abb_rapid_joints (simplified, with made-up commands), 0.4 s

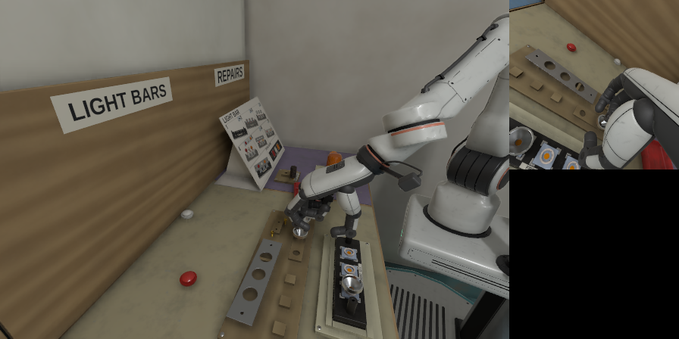R joints -63 -3 124 -53 47 63, 358 410 85, -2 1 -100, 96 27 -2, 25, tips 24 34 154, 23 99 157, 9 62 106, -14 57 94, -31 56 84. Torso joints 380. Base. Camera 239 851 471, 50 -74 -45, -83 -56 0
MoveAbsJ [-62.8,-2.9,123.8,-53.4,46.6,63.0], v10, fine, tool0;
g_MoveTo 25.2;
Set_thumb [23.5,34.0,154.4];
Set_index [23.4,99.1,156.7];
Set_middle [9.1,62.0,105.5];
Set_ring [-14.0,57.0,93.6];
Set_little [-30.6,55.6,84.3];
Set_torso [380.0];
Set_base [0.0,0.0,0.0];

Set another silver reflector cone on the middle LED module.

MoveAbsJ [-53.4,-1.3,126.7,-53.1,36.6,62.0], v200, fine, tool0;
g_MoveTo 25.0;
Set_thumb [23.5,33.7,154.4];
Set_index [23.4,99.2,156.7];
Set_middle [9.1,62.0,105.7];
Set_ring [-14.1,57.4,93.6];
Set_little [-30.3,55.7,84.4];
Set_base [0.0,0.1,0.0];
